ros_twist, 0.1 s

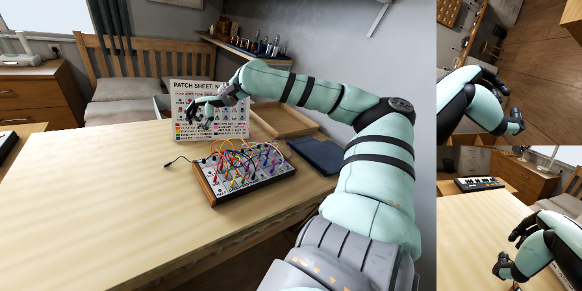R 458 -320 1071, -9 50 -86, 99 17 0, 12, tips 15 22 91, 14 57 92, 5 36 62. L 455 530 1009, -13 12 -98, -71 -70 0, 12, tips 14 -22 91, 14 -57 91, 5 -37 62. Base. Head -45 32. Camera 152 -66 1331, 49 -61 -63, -70 -70 13

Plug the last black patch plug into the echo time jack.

right_twist: {linear: {x: 0.000, y: -0.007, z: -0.002}, angular: {x: 0.03, y: -0.01, z: 0.00}}
right_gripper: {position: 0.012}
right_thumb: {thumb_x: 0.000, thumb_y: 0.000, thumb_z: 0.000}
right_index: {index_x: 0.000, index_y: 0.000, index_z: 0.000}
right_middle: {middle_x: 0.000, middle_y: 0.000, middle_z: 0.000}
left_twist: {linear: {x: 0.001, y: -0.006, z: 0.003}, angular: {x: 0.00, y: 0.00, z: 0.00}}
left_gripper: {position: 0.012}
left_thumb: {thumb_x: 0.000, thumb_y: 0.000, thumb_z: 0.000}
left_index: {index_x: 0.000, index_y: 0.000, index_z: 0.000}
left_middle: {middle_x: 0.000, middle_y: 0.000, middle_z: 0.000}
cmd_vel: {linear: {x: -0.140, y: -0.192}, angular: {z: -0.38}}
head: {pan: 0.00, tilt: 0.00}
